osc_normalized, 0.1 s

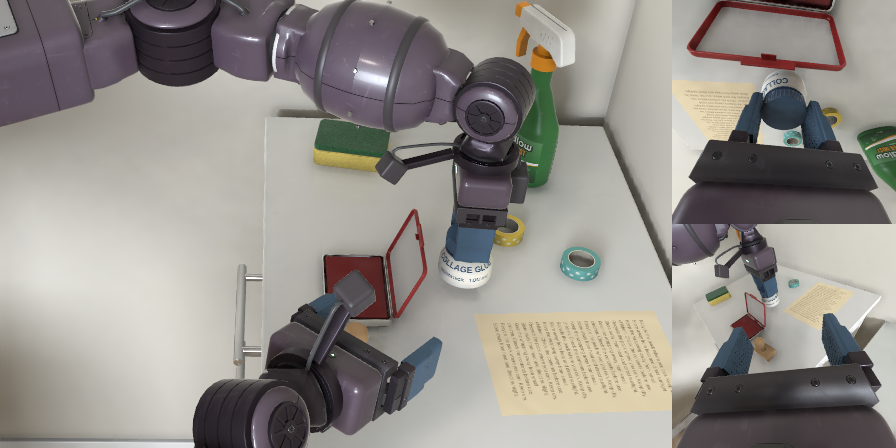R 807 -28 160, 64 75 -18, 76 -65 1, 86. L 934 216 77, 0 -2 -100, 9 100 -2, 49. Camera 698 -688 816, 7 78 -63, 100 -4 6

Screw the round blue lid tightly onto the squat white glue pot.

[0.000, -0.001, 0.000, 0.000, 0.000, 0.000, -0.83, 0.000, -0.002, -0.036, 0.000, 0.000, 0.000, 0.17]
